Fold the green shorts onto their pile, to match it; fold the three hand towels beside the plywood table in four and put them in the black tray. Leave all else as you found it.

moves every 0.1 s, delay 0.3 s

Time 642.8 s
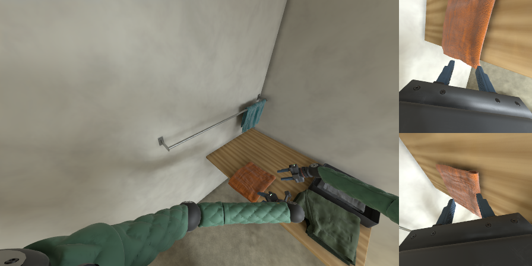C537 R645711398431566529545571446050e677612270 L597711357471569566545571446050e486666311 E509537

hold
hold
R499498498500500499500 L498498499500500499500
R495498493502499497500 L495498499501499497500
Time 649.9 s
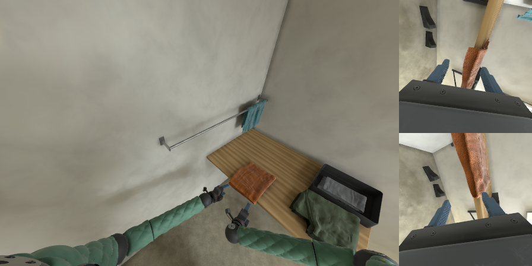C537 R582739353559534573526406522074e648657268 L553739387576534555526406522073e414685285 E509537

R520497517 L521497519
R518496515500500499494 L518497515500500500497
R515497512 L514496511
R510496508500500500484 L509495507500500500484
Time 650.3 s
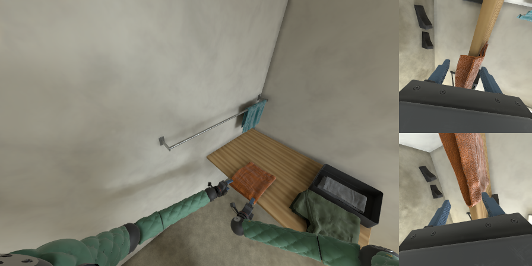C538 R591738361559534573526406522070e651653269 L562739396576534555526406522070e423683294 E509537

R502493502 L502492501
R496489497500500500486 L497488497500500500490
R494487495e502497504 L495485496500500500486
R495486496500500500490 L495484496500500500490
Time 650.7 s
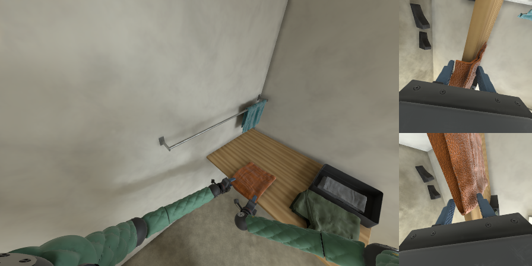C537 R595737365559534573526406522052e653651269 L567738400576534555526406522052e427682297 E509537

R498486498500500500488 L497485498500500500490
R501487500500500500490 L500488500500500500490e500495509
R504493503 L504493503500500499490e506494511
R505498505500500500482 L506498504500500499490e510496511
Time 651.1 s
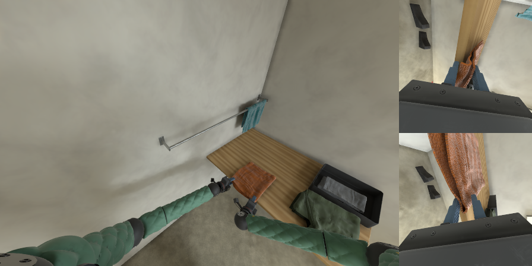C537 R594732364559534573526406522026e654649270 L565732399576534555526406522028e424682297 E509537

R503502503 L504502502500500500491e509498508
R500503500 L500503500501500500494e506498506
L498501499501500500495e504498505
R498499499 L498499498500500500500e503498505
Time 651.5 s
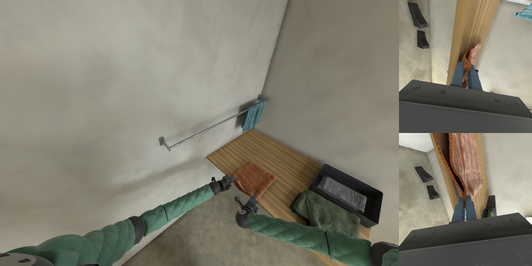C537 R596731366559534573526406522005e656648270 L567731400576534555526406523010e425681299 E509537

R499499499 Le504498505
hold
hold
hold
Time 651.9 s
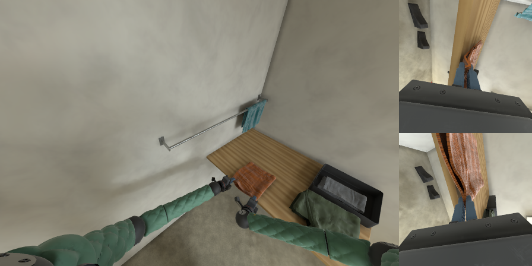C537 R596732366559534573526406522005e655648270 L567732400576534555526406522007e425681298 E509537

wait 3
L499498499
hold
L499498499
hold
hold
R501491501499500501500 L501491501499500501500
R503483502498500502500 L502483502498500503500
R505477503497500504500 L504477504497500504500
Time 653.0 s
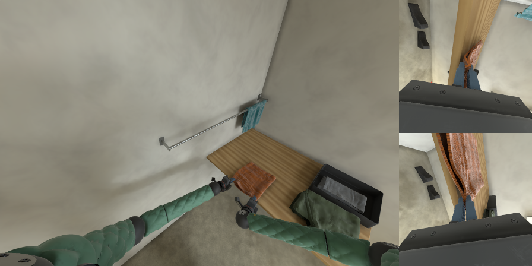C537 R596732366559534573526406522005e655648270 L567732400576534555526406522007e425681298 E509537

R505475503496500505500 L505476503496500505500
R506472504496500505500e515482502 L505472504496500505500
R507470505495500505500 L504470504495500505500
R509467507495498505500 L504468504495498505500e503486524
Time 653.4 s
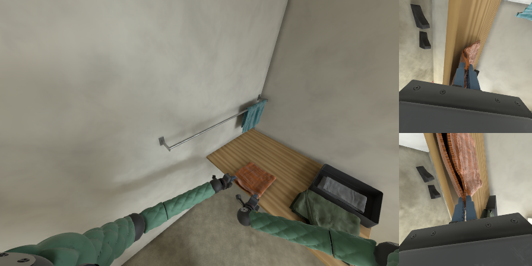C537 R597725367558539572530408525005e660643268 L568726401574539554530408525007e424678304 E509537

R510466507495496505500 L505465504495496505500
R511464508495495505500 L506462503495495506500
R513463509495494506500 L507461502494494506500
R514461510495493506500e522466496 L507460501494493506500e520494513
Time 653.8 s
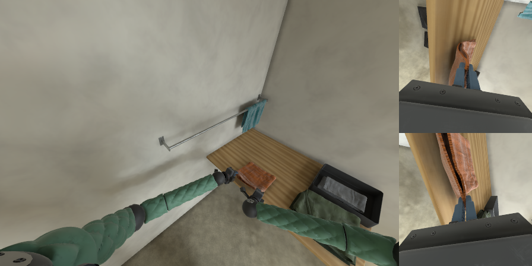C538 R600714369554547570536412531005e666636268 L570715403571547552535412531007e423674310 E509537

R514461510494493505500e521464496 L507458501494493505500e521492516
R513461510494493505500e519466495 L505458501494493505500e520490517
R511459509494493506500e518467493 L503457500494493506500e522490517
R508457507494493506500e516468493 L500456499494493506500e522489517
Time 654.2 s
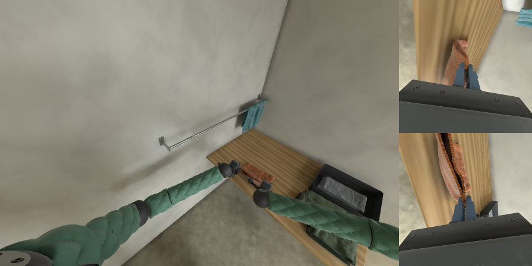C537 R606697374543557570539418542005e677619264 L574697405561558554540419543007e429672315 E509537

R505458504493493505500e513470495 L498458498493493505500e520488517
R503458505493493505500e511472497 L497458498493493505500e520487518
R501459505493493504500e509474498 L495458498493493504500e521486518
R500459506493493504500e508475500 L494459498493493504500e520486517
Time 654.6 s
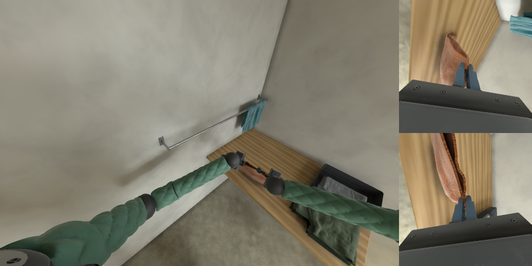C538 R611681377531566568541426553005e685605260 L574680405551567554541426554007e436668321 E509537

R498460506493493504500 L494462497493493504500e520486516
R498460506493493504500 L493461497494493504500e520486516
R497462505493493504500 L491463497494493504500e519485516
R496464505494494504500 L491465496494494504500e518486515
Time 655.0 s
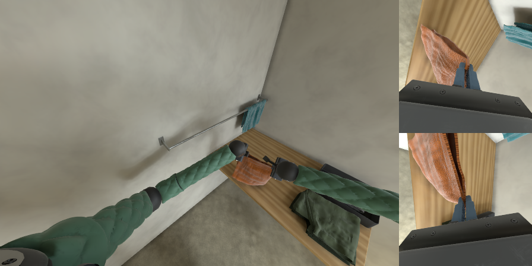C537 R611666380522573565539433563005e688597259 L573665404542574552539434564007e440664326 E509537

R495465505494494503500 L491467495494494503500e517486514
R495469504494494503500 L491470495495495503500
R494471504495495503500 L491472496495495503500
R495475503496496502500 L492477496496496502500
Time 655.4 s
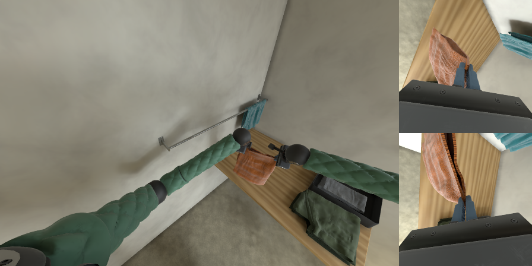C538 R611649383510580559536442573005e690586259 L570648403532582548536443574007e447658333 E509537

R495478502496497502500 L493480496497497502500
R497488500497498501500 L494487497498498502500
R498495500
hold
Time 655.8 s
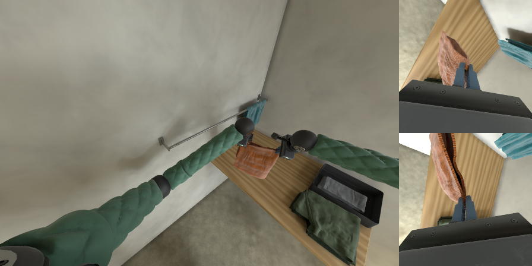C538 R609637384503585553533449579005e690582261 L567638401526586544533449579007e451654336 E509537

hold
hold
hold
hold
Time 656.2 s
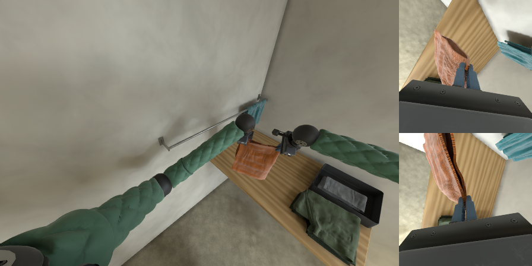C538 R608636385502585552532450581005e690582261 L566636401525586544532450580007e452653337 E509537

hold
hold
hold
hold
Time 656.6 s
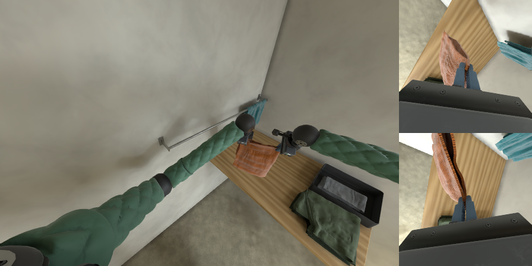C538 R608636385502585552532450581005e690582261 L566636401525586544532450580007e452653337 E509537

hold
hold
hold
hold
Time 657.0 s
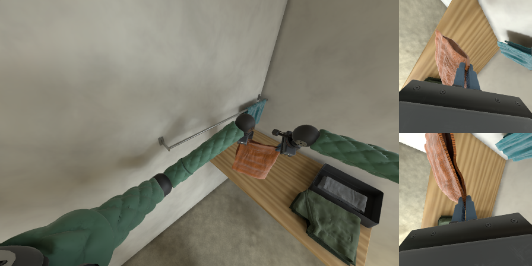C538 R608636385502585552532450581005e690582261 L566636401525586544532450580007e452653337 E509537

hold
hold
hold
hold
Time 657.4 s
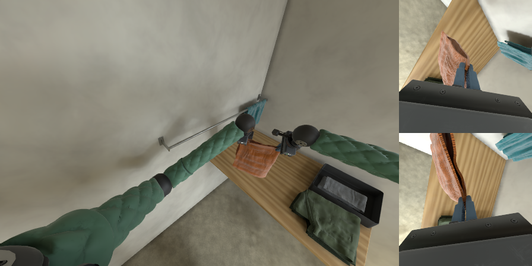C538 R608636385502585552532450581005e690582261 L566636401525586544532450580007e452653337 E509537

hold
hold
hold
hold
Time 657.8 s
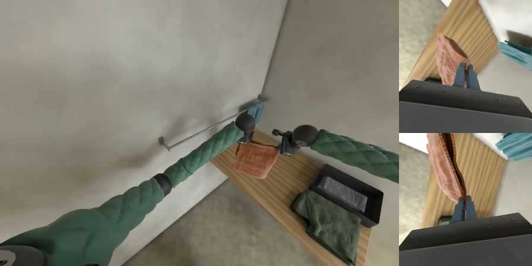C538 R608636385502585552532450581005e690582261 L566636401525586544532450580007e452653337 E509537

hold
B501499499
B503497497
B507494493
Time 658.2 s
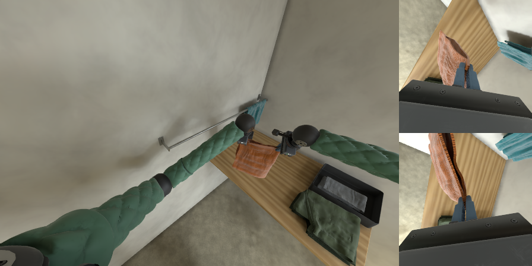C538 R608636385502585552532450580005e690582261 L566636401525586544532450580007e452653337 E509537

R500499499 B510490488
B514486484
B517483481
L500498499 B521480477
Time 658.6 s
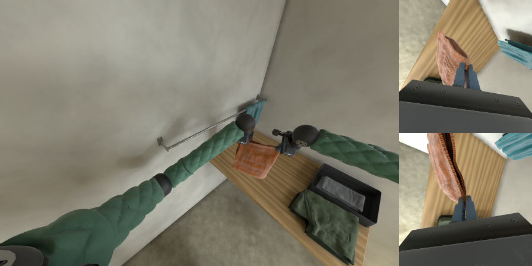C537 R609635385503585552532450580005e692582261 L567635402525586544532450580007e455653338 E509537

B523477474
B525475471
B527472468
B530470466
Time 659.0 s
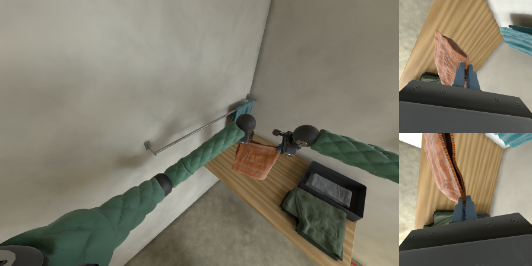C538 R609636385502585552532450581005e693582261 L567636402525586544532450580007e456653339 E509537

B531469465
B532468463
B532467462
B533467462
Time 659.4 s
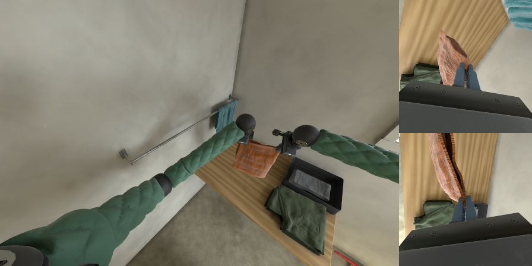C538 R609636385502585552532450581005e691582261 L567636401525586544532450580007e453653337 E509537

B532468463
B532467463
B530469465
B529470466
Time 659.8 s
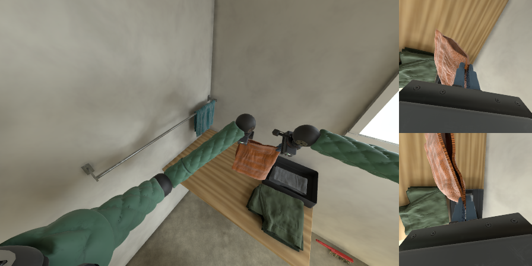C538 R609636384502586552532450581005e693582260 L566636401525587544532450581007e456653339 E509537

B527473468
B526474471
B523477474
B520480477
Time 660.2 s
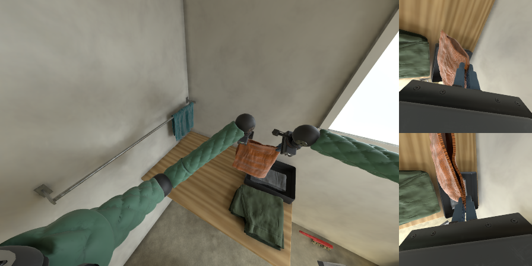C538 R608636384502586552532450581005e692582260 L566636401525587544532450581007e454653338 E509537

R497498498501501500500 B518483479
R498498498 B514487484
B510490488
R498497499 B506493493
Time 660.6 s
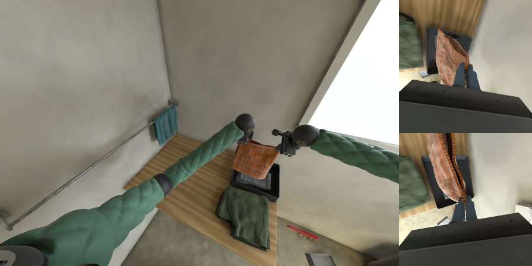C538 R608636384502586552532450581005e690582260 L565636401525587544532450581007e453653337 E509537

B503497497
hold
hold
hold
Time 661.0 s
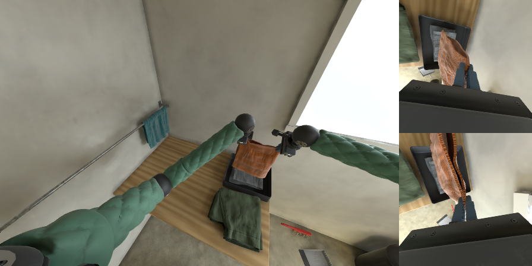C538 R608636384502585552532450580005e689582261 L565636401525587544532450581007e451653336 E509537

hold
hold
hold
hold
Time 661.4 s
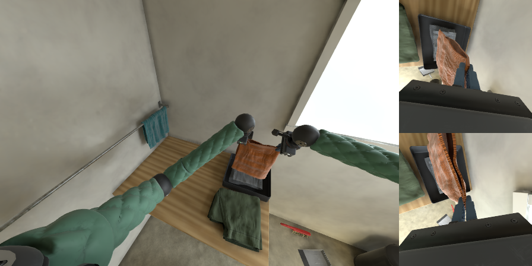C538 R608635385502585552532450580005e690582261 L566635401525586544532450581007e452654337 E509537

hold
hold
hold
hold
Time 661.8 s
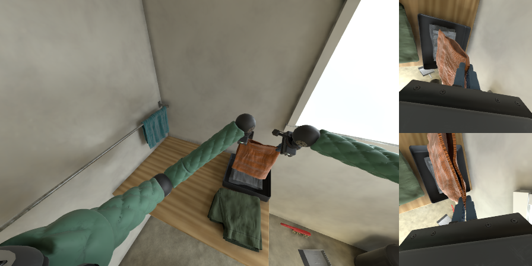C538 R608636385502585552532450580005e690582261 L566636401525587544532450581007e452653337 E509537

hold
hold
hold
hold
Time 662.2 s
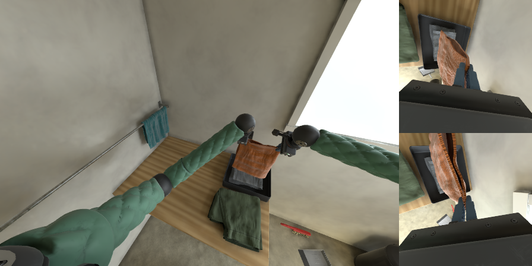C538 R608636385502585552532450580005e690582261 L566636401525587544532450581007e452653337 E509537

hold
hold
hold
hold
